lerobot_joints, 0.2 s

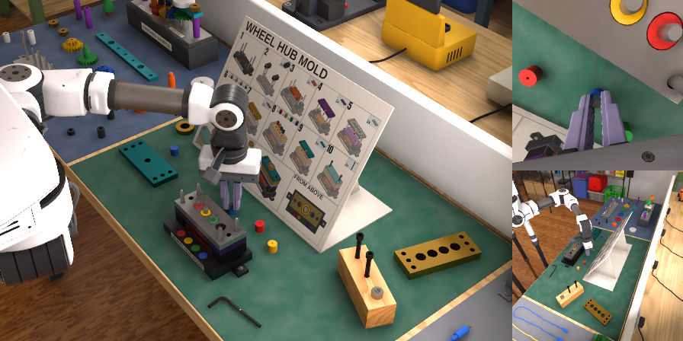R joints -74 91 94 117 91 86 92, 660 118 907, 0 0 -100, -70 71 0, 10. Torso joints 672. Base. Camera 56 -748 1861, 47 61 -64, 79 -61 0
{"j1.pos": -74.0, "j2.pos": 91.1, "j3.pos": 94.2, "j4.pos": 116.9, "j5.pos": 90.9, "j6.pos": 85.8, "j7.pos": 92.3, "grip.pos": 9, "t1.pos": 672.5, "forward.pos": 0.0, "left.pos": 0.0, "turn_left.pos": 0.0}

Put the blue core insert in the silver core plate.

{"j1.pos": -74.1, "j2.pos": 92.2, "j3.pos": 92.5, "j4.pos": 117.2, "j5.pos": 89.2, "j6.pos": 86.8, "j7.pos": 92.2, "grip.pos": 0, "t1.pos": 672.5, "forward.pos": 0.0, "left.pos": -0.2, "turn_left.pos": 0.0}
